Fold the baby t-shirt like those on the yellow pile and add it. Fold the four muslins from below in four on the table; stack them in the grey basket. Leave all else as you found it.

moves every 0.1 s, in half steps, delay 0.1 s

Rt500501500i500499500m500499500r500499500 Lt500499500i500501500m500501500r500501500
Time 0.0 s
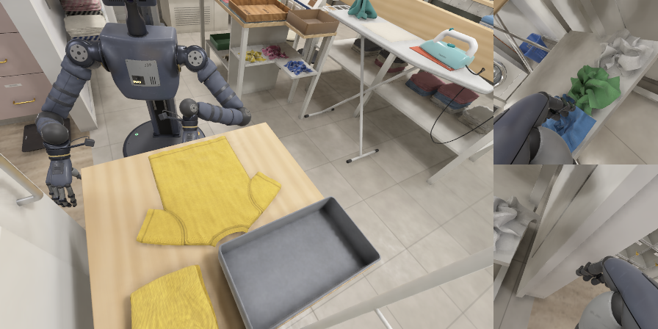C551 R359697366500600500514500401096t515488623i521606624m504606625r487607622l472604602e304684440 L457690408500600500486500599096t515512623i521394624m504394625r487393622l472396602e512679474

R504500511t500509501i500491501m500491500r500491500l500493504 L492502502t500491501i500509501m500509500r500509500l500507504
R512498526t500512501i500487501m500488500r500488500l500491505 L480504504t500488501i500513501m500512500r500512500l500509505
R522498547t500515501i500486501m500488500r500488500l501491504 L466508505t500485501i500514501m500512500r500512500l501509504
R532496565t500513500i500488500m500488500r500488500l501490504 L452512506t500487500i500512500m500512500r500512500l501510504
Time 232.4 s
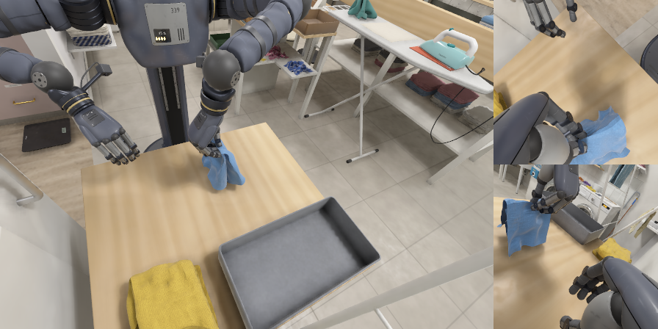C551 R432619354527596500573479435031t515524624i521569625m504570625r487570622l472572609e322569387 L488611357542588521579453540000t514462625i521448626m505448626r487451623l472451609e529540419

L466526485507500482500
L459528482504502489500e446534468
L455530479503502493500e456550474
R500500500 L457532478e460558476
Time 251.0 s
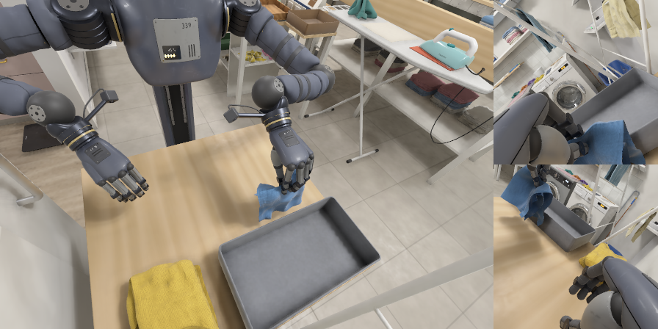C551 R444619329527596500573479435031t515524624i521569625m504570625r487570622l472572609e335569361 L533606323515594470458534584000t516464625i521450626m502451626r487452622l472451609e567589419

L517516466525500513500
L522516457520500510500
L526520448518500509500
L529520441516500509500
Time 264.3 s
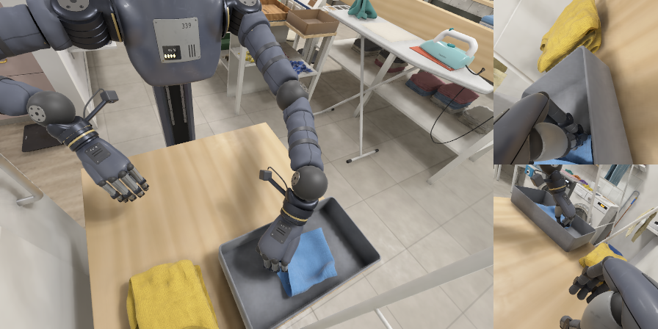C551 R444619328527596500573479435031t515524624i521569625m504570625r487570622l472572609e335569361 L529638294516598486566500575000t513451624i522450626m503453625r488453622l472451609e542592395

L502462500
L502464500e510478498
L504466499
L502466500t501506501i499500500m500497500r500496500l500496500
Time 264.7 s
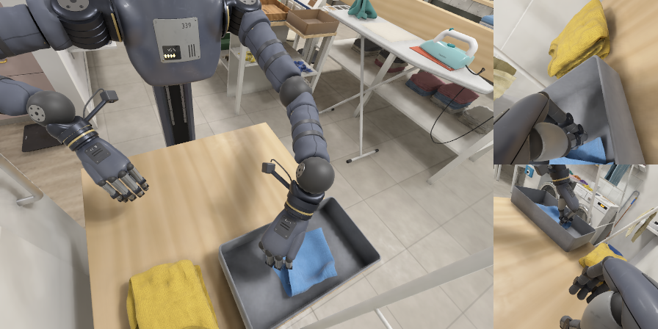C551 R444619328527596500573479435031t515524624i521569625m504570625r487570622l472572609e335569361 L529630293516598486566500575000t514451624i522450626m504453626r488453622l472451609e544588395

L500472500t500507500i500499500m499497500
L502480500m499497500r500497500
L502492500t499500499i500503499
Lt500498499i500503499m500499500
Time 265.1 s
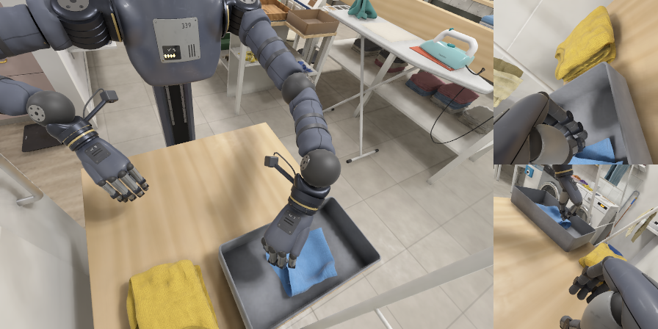C551 R444619328527596500573479435031t515524624i521569625m504570625r487570622l472572609e335569361 L530625293516598486566500575000t514457623i522448626m503450625r488449622l472447609e545585395

Lt500497499
hold
L500500502
L503502505503500495500t500503500i500498500m499496500r500495500l499495501
L508506509506502489500t500513501i500488501m500490501r500488500l499491501
L511510512509502482500t500520501i500484501m500482502r500484500l500487500
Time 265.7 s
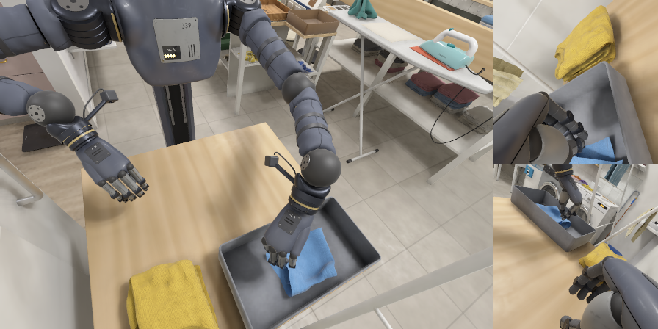C551 R444619328527596500573479435031t515524624i521569625m504570625r487570622l472572609e335569361 L530626294517598487566498575000t514456623i523448626m503449625r488448622l472446609e545585395

L511514514510502480500i500483500m501486500r500490500l501486499
L511518514512502477500i499492499m501491499r500492500
L510522510511502475500t501503500
L506524509510502478500i498500499l500498500
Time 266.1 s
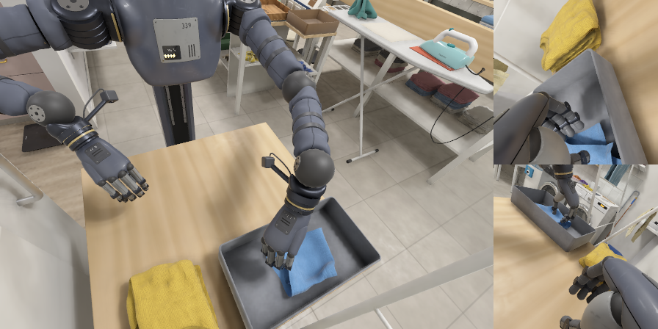C551 R444619328527596500573479435031t515524624i521569625m504570625r487570622l472572609e335569361 L533628297531595494566483573029t514475624i523430626m504432626r487433622l472430609e544583394

L504524507509502484500
L503526505506500491500
L505526503
L502522502
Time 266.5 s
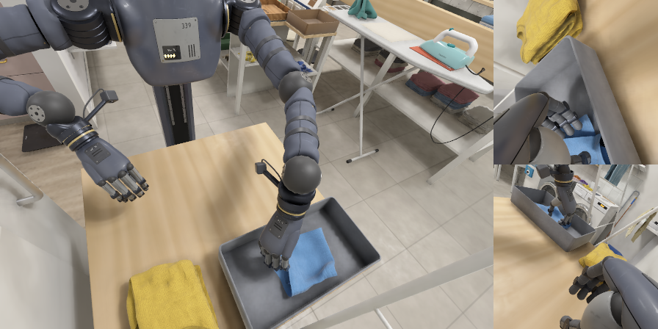C551 R444619328527596500573479435031t515524624i521569625m504570625r487570622l472572609e335569361 L534634299543591499564471571031t515476624i521431625m504430625r487430622l472428609e541583392

L502516502
L500508500
L500502500
hold
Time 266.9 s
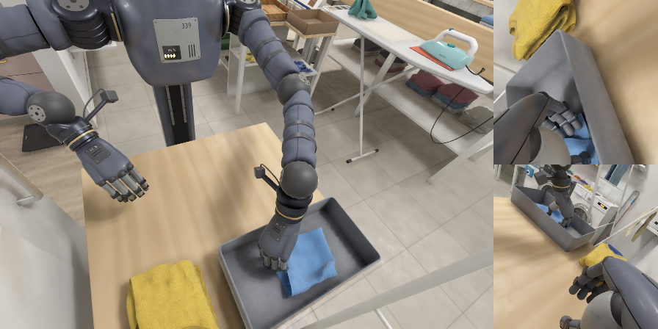C551 R444619328527596500573479435031t515524624i521569625m504570625r487570622l472572609e335569361 L535637299543590500563470571031t515476624i521430625m504430625r487430622l472428609e541585392

hold
L502502502494504509500
L507504503490506518500
L509504506486506521500
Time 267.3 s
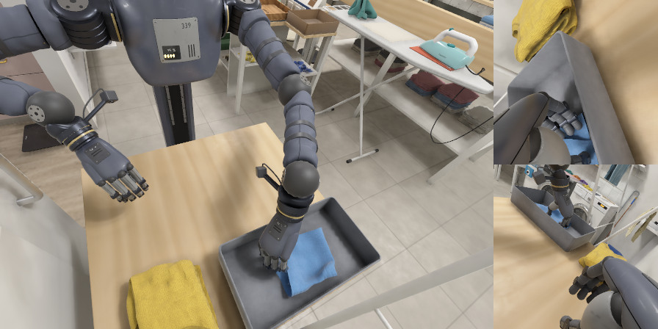C551 R444619328527596500573479435031t515524624i521569625m504570625r487570622l472572609e335569361 L535638299539592496566475571031t515476624i521430625m504430625r487430622l472428609e542586393

L507504505488506521500
L505502503493506514500
hold
hold
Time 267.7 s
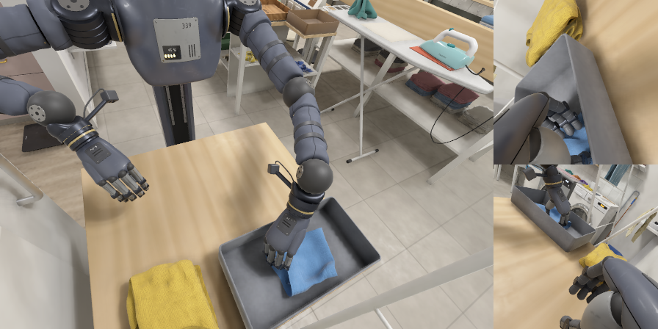C551 R444619328527596500573479435031t515524624i521569625m504570625r487570622l472572609e335569361 L536638299527596488571489569031t515476624i521430625m504430625r487430622l472428609e547590398

hold
hold
L502502502t500495500i500504500m500505500r500505500l500505500
hold
L502500502i500504500m500505500r500505500l500505500
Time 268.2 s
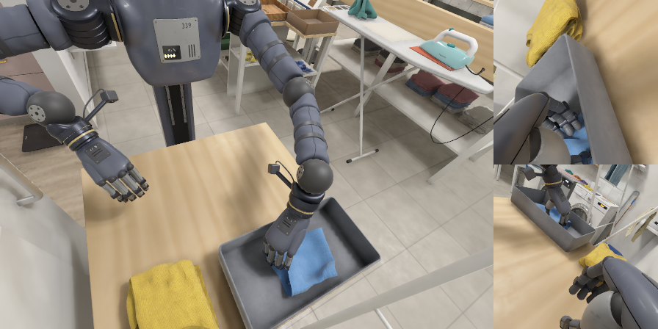C551 R444619328527596500573479435031t515524624i521569625m504570625r487570622l472572609e335569361 L536638299527596488571488569029t515475624i521431625m504431625r487431622l472429609e547590398

L502500502t500496500i500504500m500505500r500505500l500505500
L505500503i500504500m500505500r500505500l500505500
Lt500497500i500504500m500505500r500505500l500505500
L502502502t500496500i500504500m500505500r500505500l500505500
